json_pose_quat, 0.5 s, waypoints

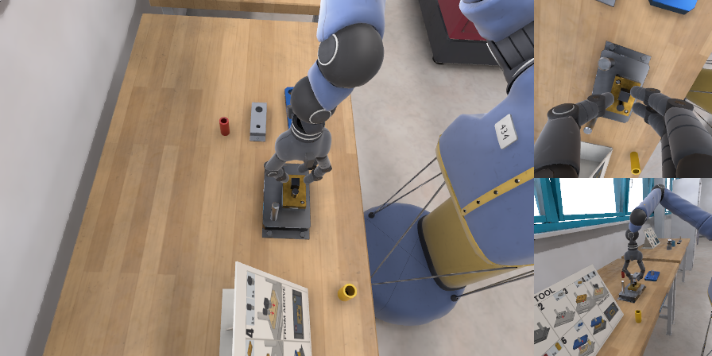R 597 -48 110, 0 -1 -100, -99 -11 0, 28, tips 0 -26 176, 15 21 177, -15 27 178. Base. Camera 728 304 801, -8 -45 -89, -99 11 4
{"arm": {"position": [0.597, -0.048, 0.110], "rotation": [0.002, 0.745, -0.667, 0.002], "gripper": 0.028, "thumb": [0.000, -0.026, 0.176], "index": [0.015, 0.021, 0.177], "middle": [-0.015, 0.027, 0.178]}, "base": [0.000, 0.000, 0.000]}

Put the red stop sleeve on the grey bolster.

{"arm": {"position": [0.637, -0.101, 0.157], "rotation": [0.001, 0.727, -0.686, 0.002], "gripper": 0.038, "thumb": [0.000, -0.031, 0.176], "index": [0.015, 0.029, 0.178], "middle": [-0.015, 0.030, 0.178]}}
